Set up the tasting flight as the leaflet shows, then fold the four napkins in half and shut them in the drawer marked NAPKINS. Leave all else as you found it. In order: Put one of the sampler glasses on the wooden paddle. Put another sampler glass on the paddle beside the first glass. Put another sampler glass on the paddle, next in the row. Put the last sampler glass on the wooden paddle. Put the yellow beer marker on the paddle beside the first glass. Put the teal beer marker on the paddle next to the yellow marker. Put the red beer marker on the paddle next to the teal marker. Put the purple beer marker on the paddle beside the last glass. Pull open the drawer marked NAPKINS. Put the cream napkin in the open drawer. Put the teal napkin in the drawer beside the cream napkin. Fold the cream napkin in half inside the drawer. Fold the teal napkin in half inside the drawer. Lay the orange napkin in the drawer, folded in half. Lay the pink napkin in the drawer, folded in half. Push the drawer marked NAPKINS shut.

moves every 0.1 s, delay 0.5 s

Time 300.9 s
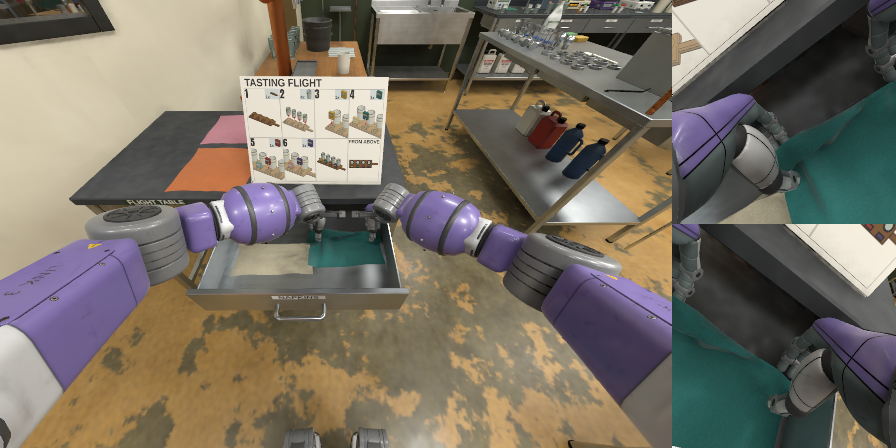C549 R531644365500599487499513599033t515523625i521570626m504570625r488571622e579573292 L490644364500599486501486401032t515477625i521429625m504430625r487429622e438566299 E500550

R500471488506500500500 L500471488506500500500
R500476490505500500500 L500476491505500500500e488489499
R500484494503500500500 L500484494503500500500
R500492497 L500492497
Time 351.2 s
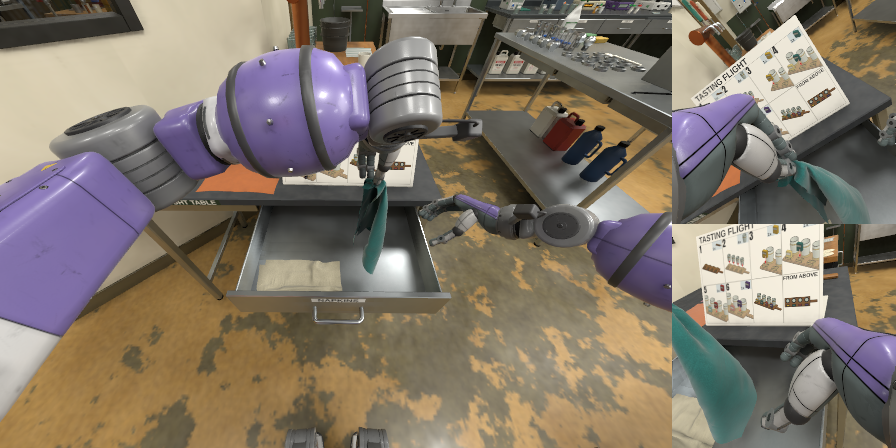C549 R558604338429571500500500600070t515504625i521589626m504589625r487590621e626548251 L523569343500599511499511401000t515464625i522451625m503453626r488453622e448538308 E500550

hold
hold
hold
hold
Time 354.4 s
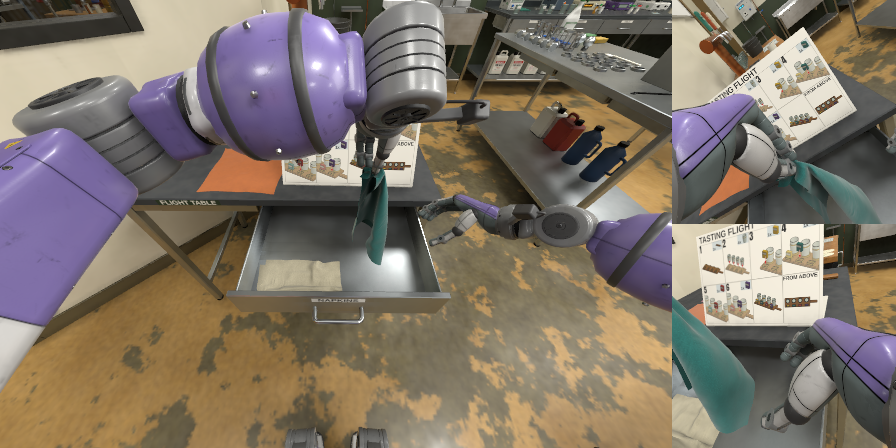C549 R558604338429571500500500600070t515504625i521589626m504589625r487590621e626548251 L522564343500599514499514401000t515464625i522451625m503453626r488453622e447533308 E500550

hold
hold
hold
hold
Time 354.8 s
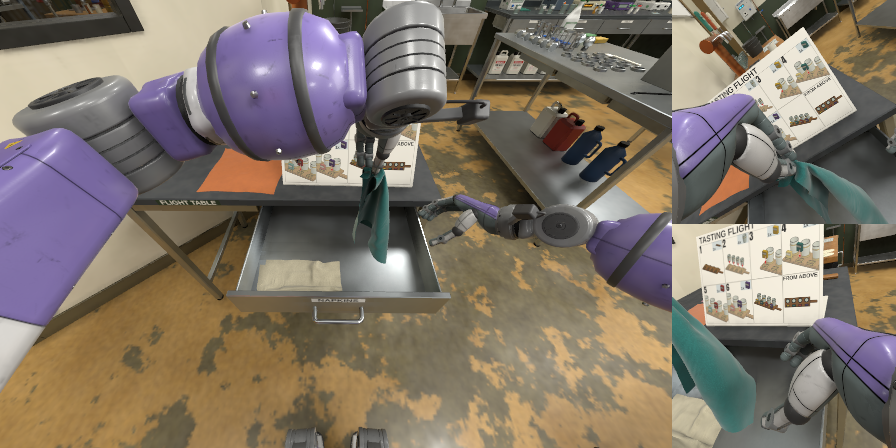C549 R558604338429571500500500600070t515504625i521589626m504589625r487590621e626548251 L522564343500599514499514401000t515464625i522451625m503453626r488453622e447533308 E500550

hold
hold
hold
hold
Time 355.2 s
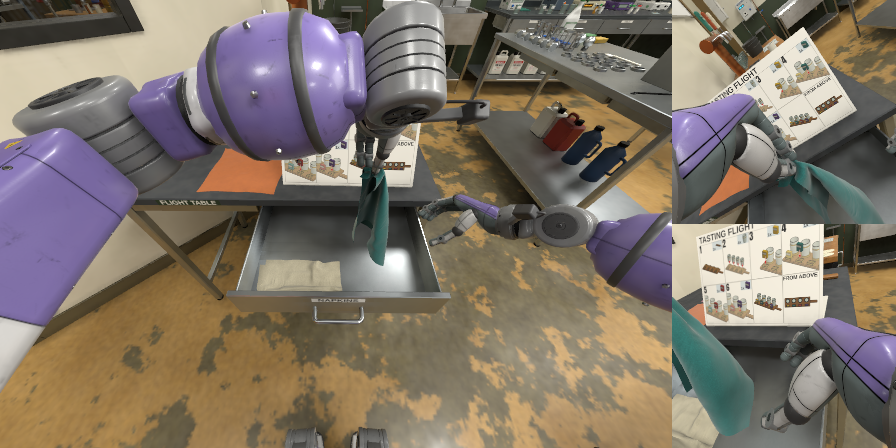C549 R558604338429571500500500600070t515504625i521589626m504589625r487590621e626548251 L522564343500599514499514401000t515464625i522451625m503453626r488453622e447533308 E500550

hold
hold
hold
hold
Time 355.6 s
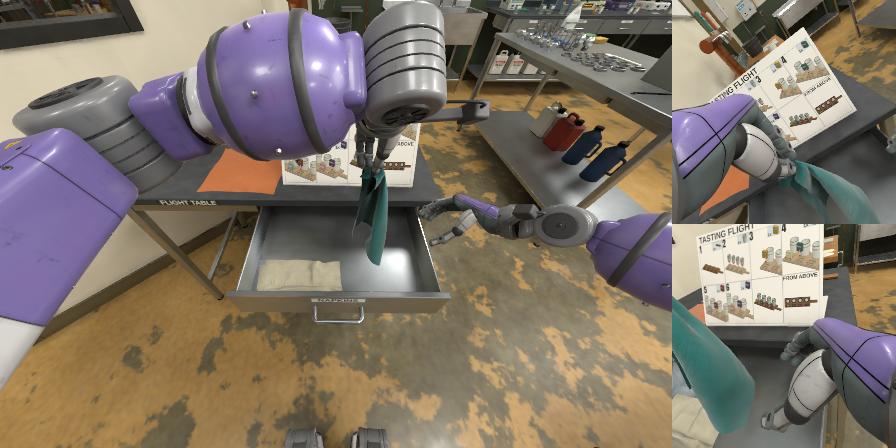C549 R558604338429571500500500600070t515504625i521589626m504589625r487590621e626548251 L522564343500599514499514401000t515464625i522451625m503453626r488453622e447533308 E500550

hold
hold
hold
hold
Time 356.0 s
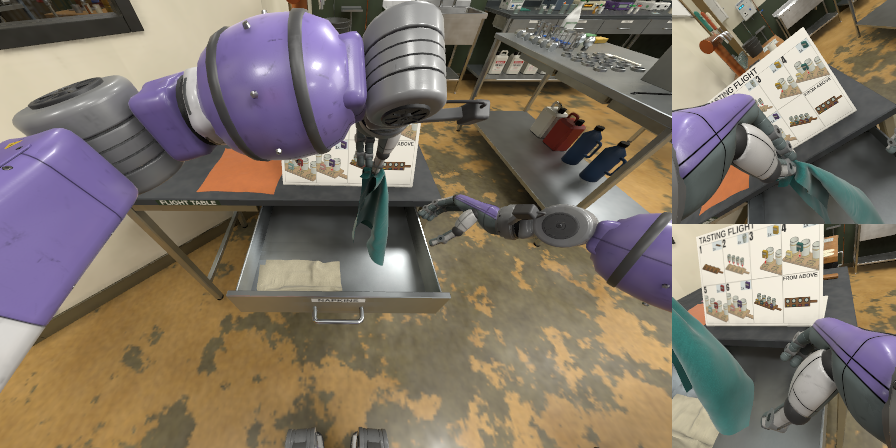C549 R558604338429571500500500600070t515504625i521589626m504589625r487590621e626548251 L522564343500599514499514401000t515464625i522451625m503453626r488453622e447533308 E500550

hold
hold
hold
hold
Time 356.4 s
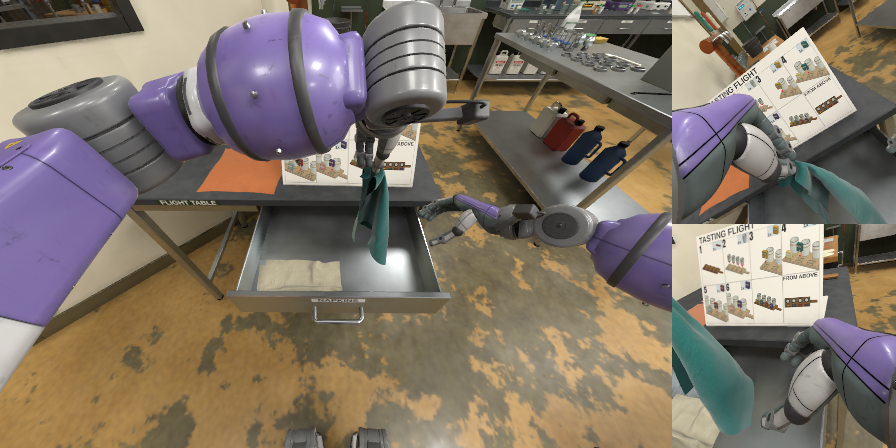C549 R558604338429571500500500600070t515504625i521589626m504589625r487590621e626548251 L522564343500599514499514401000t515464625i522451625m503453626r488453622e447533308 E500550

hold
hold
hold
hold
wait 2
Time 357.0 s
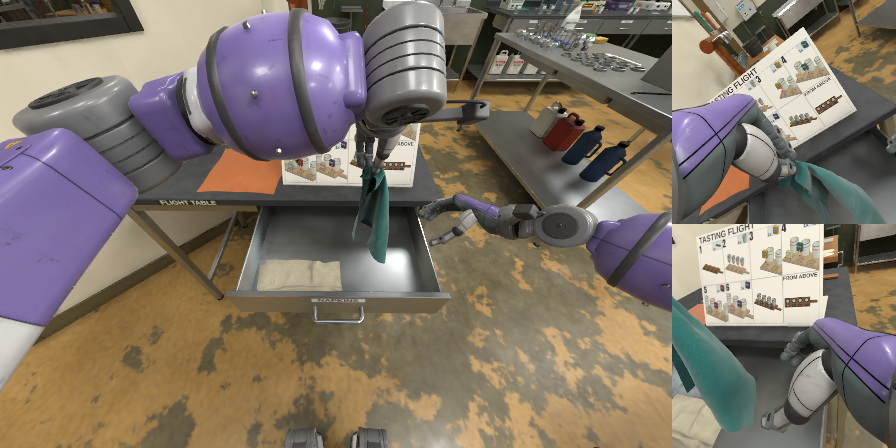C549 R558604338429571500500500600070t515504625i521589626m504589625r487590621e626548251 L522564343500599514499514401000t515464625i522451625m503453626r488453622e447533308 E500550

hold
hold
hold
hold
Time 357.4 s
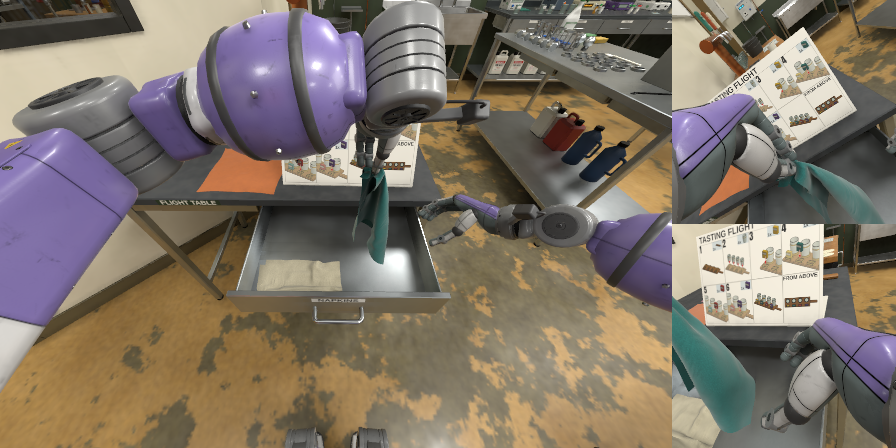C549 R558604338429571500500500600070t515504625i521589626m504589625r487590621e626548251 L522564343500599514499514401000t515464625i522451625m503453626r488453622e447533308 E500550

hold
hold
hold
L499500500500497499500
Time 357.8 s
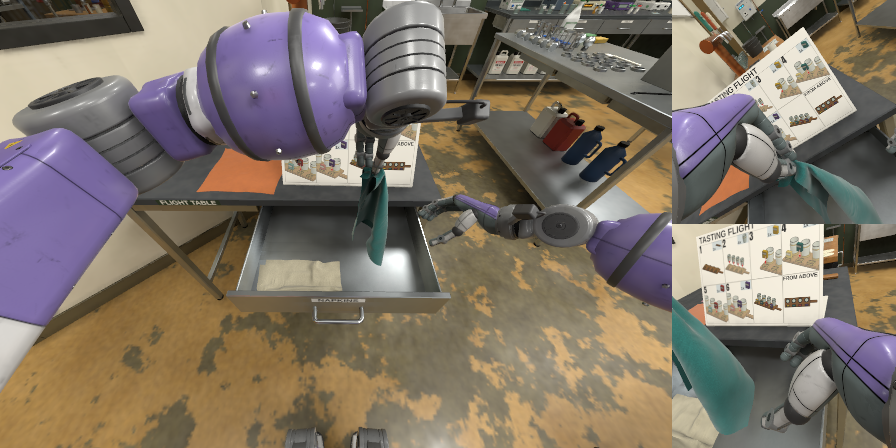C549 R558604338429571500500500600070t515504625i521589626m504589625r487590621e626548251 L522564343500599514499514401000t515464625i522451625m503453626r488453622e447533308 E500550

L498500500500495499500e502492500
L497500501500492500500e504485500
L496499501500489501500e506481500
L496500501500488500500e507483500
L495499502500488500500e508484500
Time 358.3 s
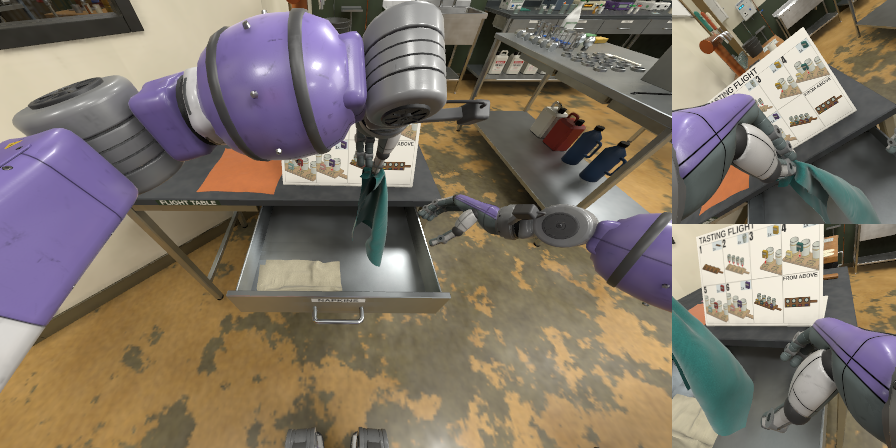C549 R558604338429571500500500600070t515504625i521589626m504589625r487590621e626548251 L522564343500599514500514401000t515464625i522451625m503453626r488453622e447533308 E500550

L495499502500488500500e507483499
L495500501500488500500e507481498
L495500501500488500500e509483498
L495501501500488500500e509485498
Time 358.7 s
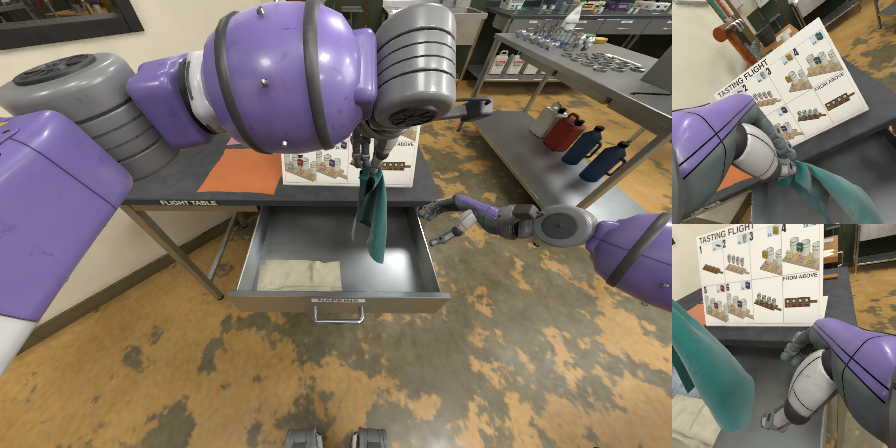C549 R558604338429571500500500600070t515504625i521589626m504589625r487590621e626548251 L520564344498599514515514402000t515464625i522451625m503453626r488453622e449527308 E500550

L495500502500488500500e510486498
L496499502500488500500e509485497
L495500501499488501500e510483496
L496499501500488501500e511485496
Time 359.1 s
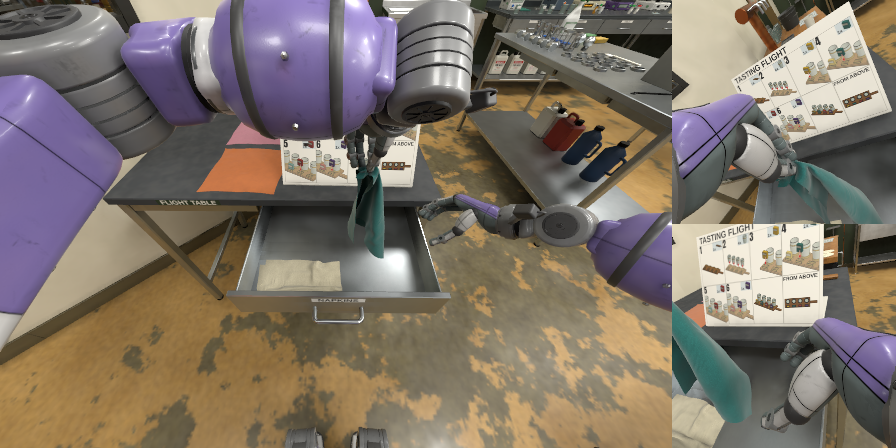C549 R559604338429571500500500600070t515504625i521589626m504589625r487590621e626548251 L518564344496599513532514406000t515464625i522451625m503453626r488453622e452519308 E500550

L495500501500488500500e511486497
L496500502500488500500e510487496
Re500499500 L495500502500488500500e511487495
L495500502500488500500e509493497
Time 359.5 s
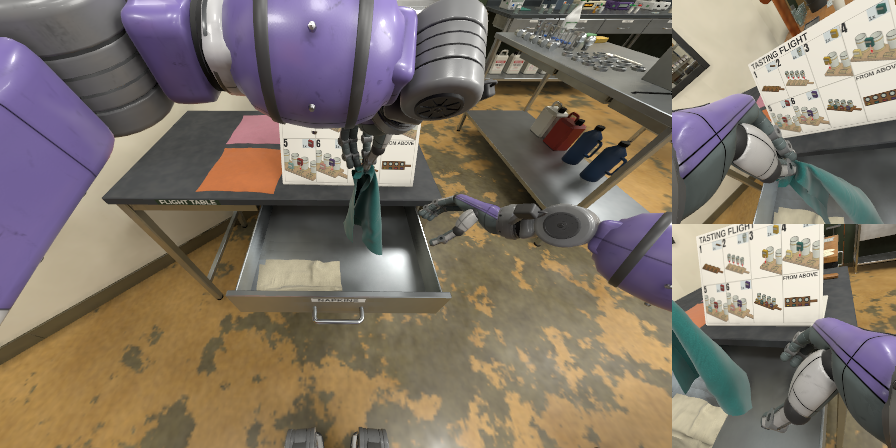C549 R558603338429571500500500600070t515504625i521589626m504589625r487590621e626548251 L516563345494599512546514412000t515464625i522451625m503453626r488453622e455515307 E500550

L495501501500489500500e509496498
L495499502500488500500e508497498
L496499501500488500500
L496500501500488500500e507508502
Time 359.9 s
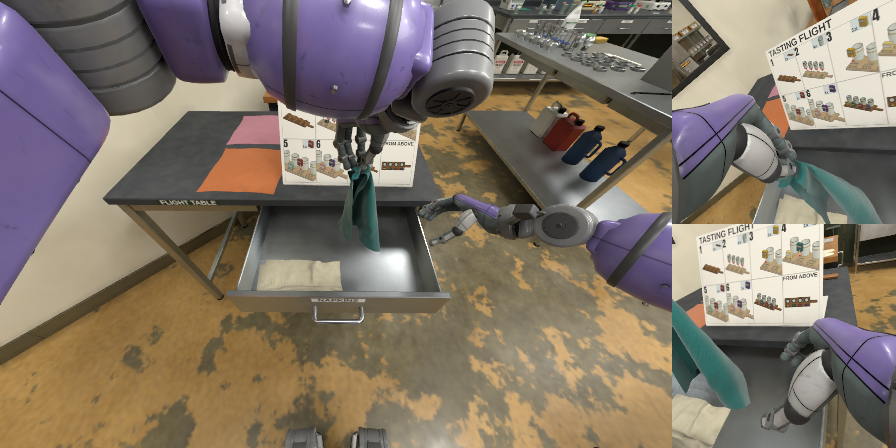C549 R558604338429571500500500600070t515504625i521589626m504589625r487590621e626549251 L514564346492599511560514422000t515464625i522451625m503453626r488453622e460509306 E500550

L495500502500488500500e505512504
L495501502499488500500e506512503
L495500502500488501500
L495500501500488501500
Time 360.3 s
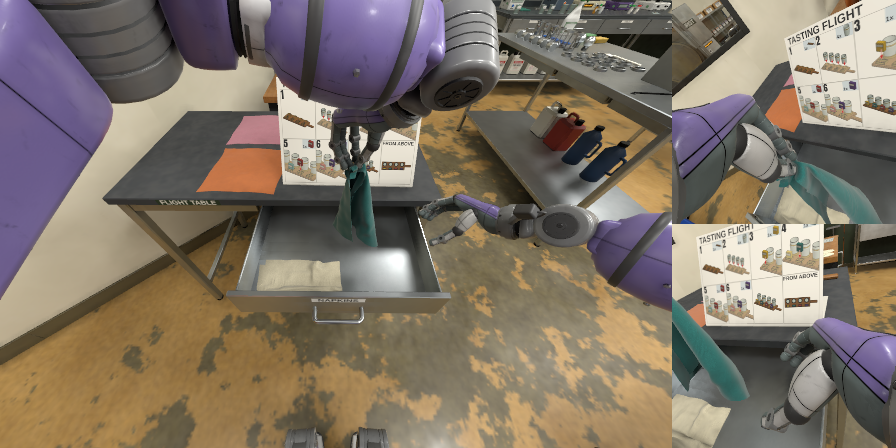C549 R558604338429571500500500600070t515504625i521589626m504589625r487590621e626548251 L512563346490599509574514435000t515464625i522451625m503453626r488453622e464506304 E500550

L496500501500491500500
L497500501500494500500e504498499
L499500501500496500500
hold
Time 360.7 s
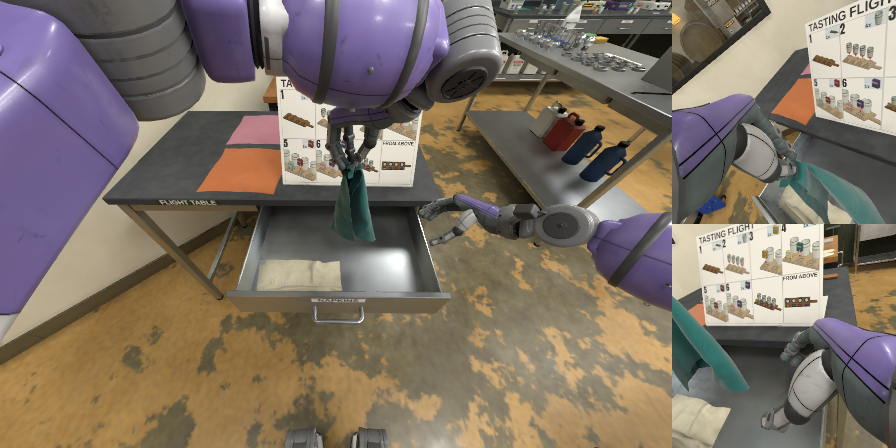C549 R558604338429571500500500600070t515504625i521589626m504589625r487590621e626548251 L509563346488599507585514449000t515464625i522451625m503453626r488453622e467510305 E500550

L500500500
hold
hold
hold
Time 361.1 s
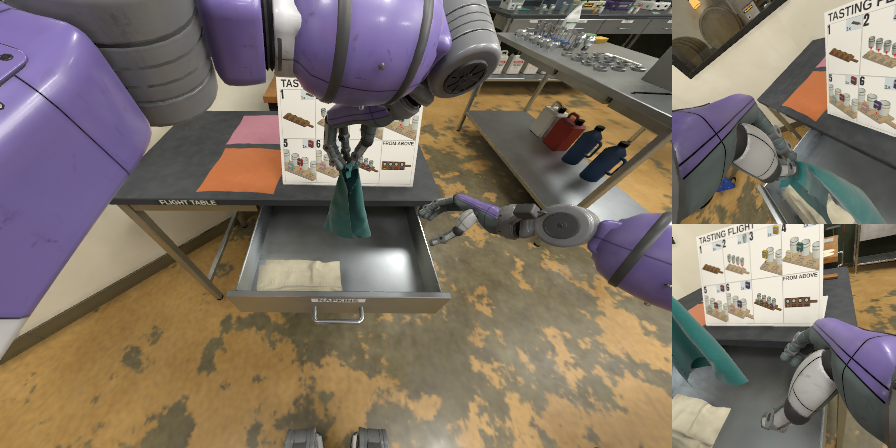C549 R559603338429571500500500600070t515504625i521589626m504589625r487590621e626548251 L508563347487599506590514458000t515464625i522451625m503453626r488453622e469511305 E500550

hold
hold
hold
hold
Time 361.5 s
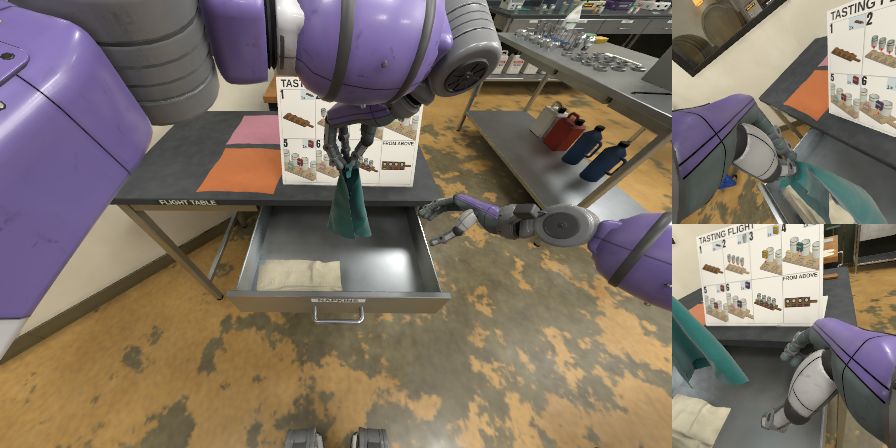C549 R559603338429571500500500600070t515504625i521589626m504589625r487590621e626548251 L508563347487599506590514458000t515464625i522451625m503453626r488453622e469511305 E500550

hold
hold
hold
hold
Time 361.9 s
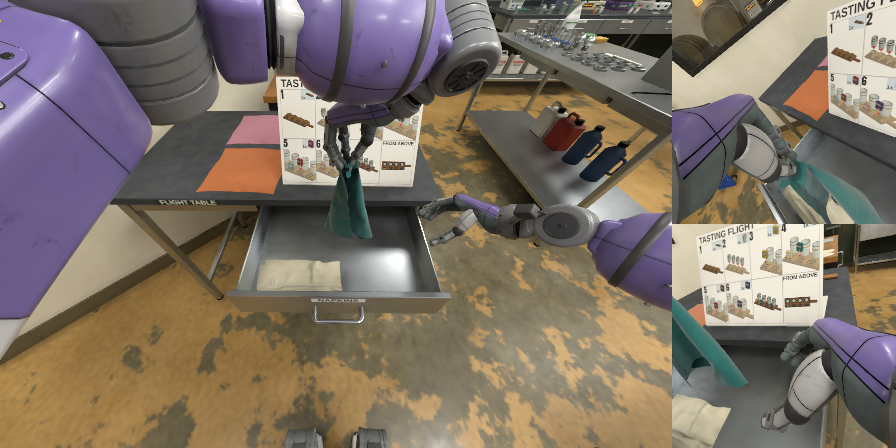C549 R558604338429571500500500600070t515504625i521589626m504589625r487590621e626548251 L508563347487599506590514458000t515464625i522451625m503453626r488453622e469511305 E500550

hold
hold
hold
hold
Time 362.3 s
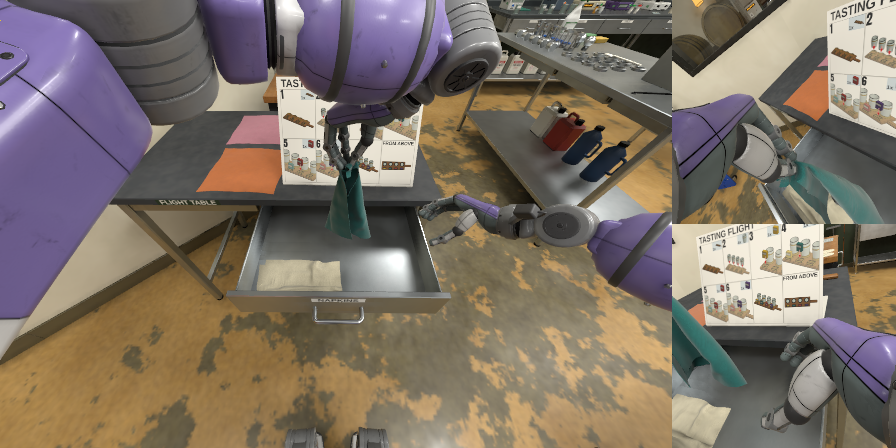C549 R558604338429571500500500600070t515504625i521589626m504589625r487590621e626548251 L508563347487599506590514458000t515464625i522451625m503453626r488453622e469511305 E500550

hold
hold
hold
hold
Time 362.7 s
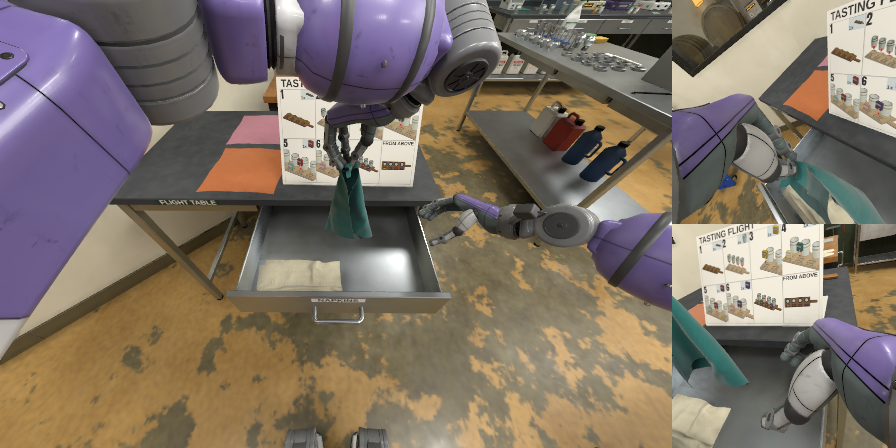C549 R558603338429571500500500600070t515504625i521589626m504589625r487590621e626548251 L508563347487599506590514458000t515464625i522451625m503453626r488453622e469511305 E500550

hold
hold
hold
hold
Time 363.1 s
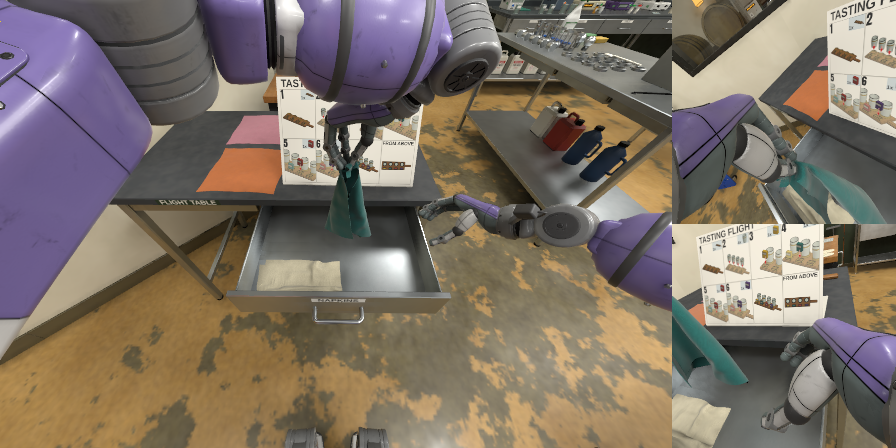C549 R558604338429571500500500600070t515504625i521589626m504589625r487590621e626548251 L508563347487599506590514458000t515464625i522451625m503453626r488453622e469511305 E500550

R499500500500501500500t500499500i500502500m500499500r500499500
R497500499500502501500t500505500i500496500m500494500r500493500
R494500497501503503500t500511500i500490500m500488500r500488500
R491499496501505504500m500488500r500487500
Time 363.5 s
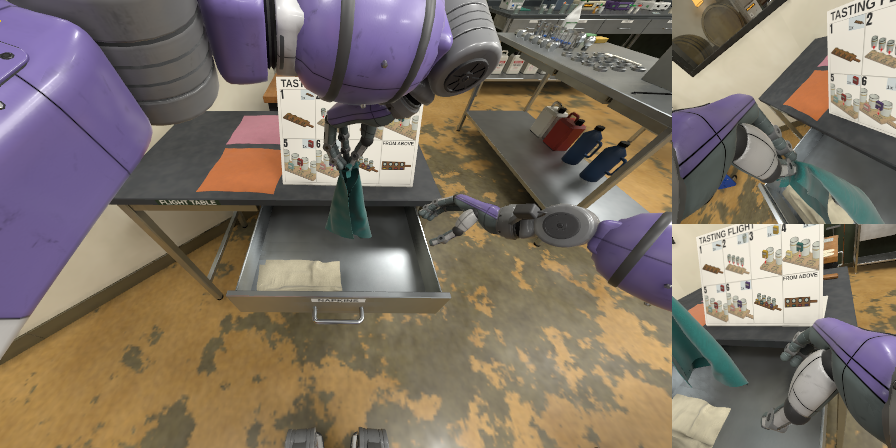C549 R558604338429571500500500600070t515504625i521589626m504589625r487590621e626548251 L508563347487599506590514458000t515464625i522451625m503453626r488453622e469511305 E500550

R488499495502506505500t500510500i500490500m500488500r500488500
R485498494502507506500t500509500i500493500m500495500r500495500
R484499493501507507500t500508500i500494500m500496500r500496500
R484498494502507507500t500503500i500495500m500498500
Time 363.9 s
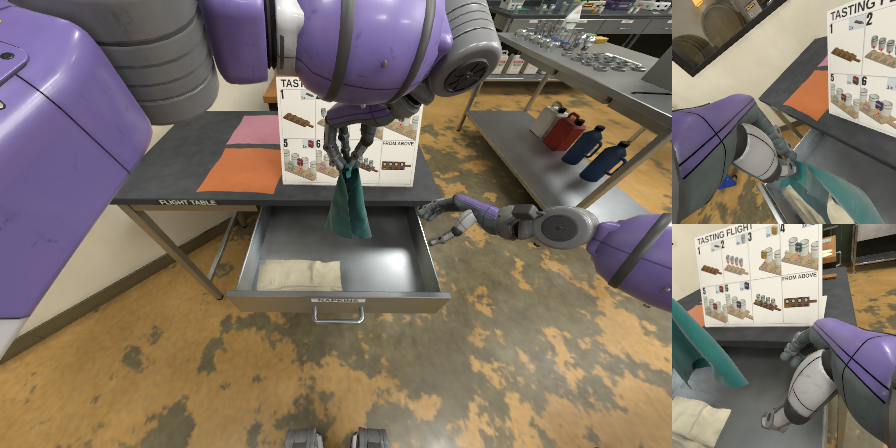C549 R558603338429570501502500600066t515506625i521588626m504586625r487586621e626548251 L508563347487599506590514458000t515464625i522451625m503453626r488453622e469511305 E500550

R485498494502507506500i500497499m500499500
R486499494502507506500t500505499i499494499m500497500
R486498495502507506500t500501500i500499500m500499500
R486499495502507507500
